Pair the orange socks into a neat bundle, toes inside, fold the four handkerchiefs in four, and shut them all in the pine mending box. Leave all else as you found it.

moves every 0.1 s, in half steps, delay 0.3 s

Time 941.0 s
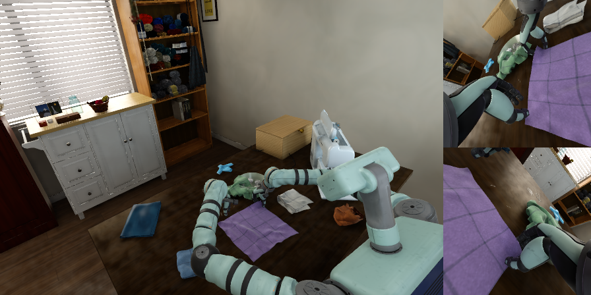C528 R532708481510599490431514571020t513523604i518556605m504556605e619664461 L491694457498600491479490403018t513476604i518445606m503445605e478656366

R497490514
R497484514
R498476510
R501462504
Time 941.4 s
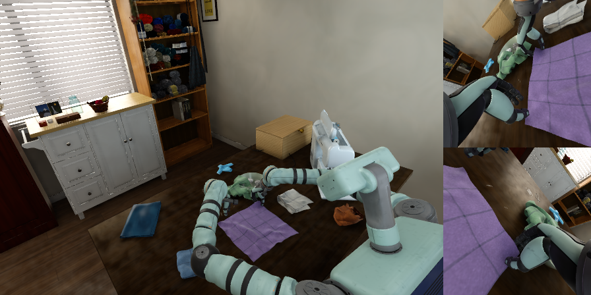C528 R531708484510599490431514571020t513523604i518556605m504556605e617664461 L491694457498600491479490403018t513476604i518445606m503445605e478656366

R504448501
R505460497
R505482497
hold
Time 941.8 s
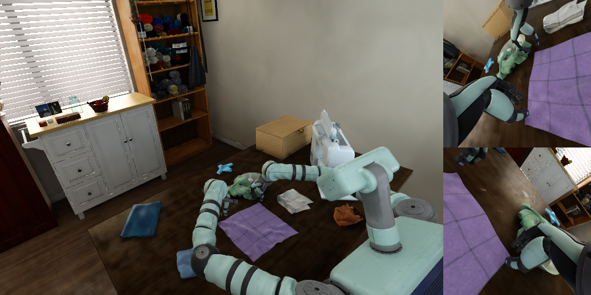C528 R530701486510599490431514571020t513523604i518556605m504556605e616662461 L491694457498600491479490403018t513476604i518445606m503445605e478656366

hold
R508494491502500502500t500498500i500501500m500502500 L502496488502492500500t500501500i500499500m500499500
R515490485t500493500i500507500m500507500 L504494478504484501500t500507500i500493500m500493500
R520490481503500505500t500490500i500509500m500510500 L503494472504478501500t500511500i500489500m500489500
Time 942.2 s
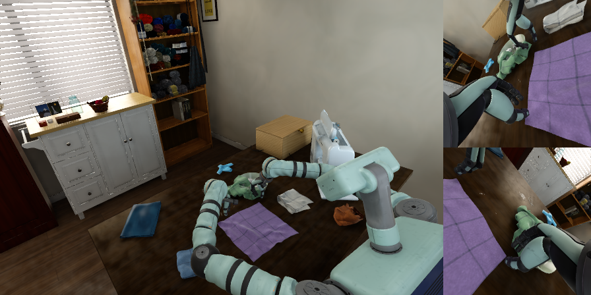C528 R530698486510599491431514571020t513523604i518556605m504556605e616659461 L491694457498600490479490403018t513476604i518445606m503445605e478656366

R520490479505502505500i500508500 L504496468504474501500
R523490478505502505500m500504500 L504496468504474501500e485488471
R525490476503502505500 L504496468504472499500
R525490478503502505500 L505496466504470499500
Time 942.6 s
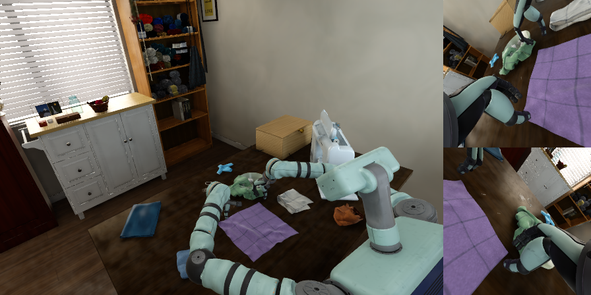C528 R533697483507600493431510571034t513516604i518563605m504563605e620659462 L492694452499600493492493401033t513483604i518437606m503438605e476655361

R523488478504502503500 L505494464504472501500
R523488476504502503500 L505496466504474501500
R523490478503500505500 L506496471504474501500
R520492481503500505500 L505496473502476500500
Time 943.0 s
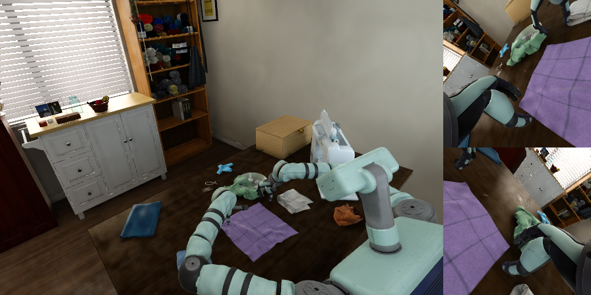C528 R538695478503600497432505573040t513513604i518566605m504566605e627659464 L492694445500600497514497401040t513487604i518434606m503434605e472652353

R515492485504502503500 L505496476502482500500
R510494492 L503496486502490500500
hold
hold
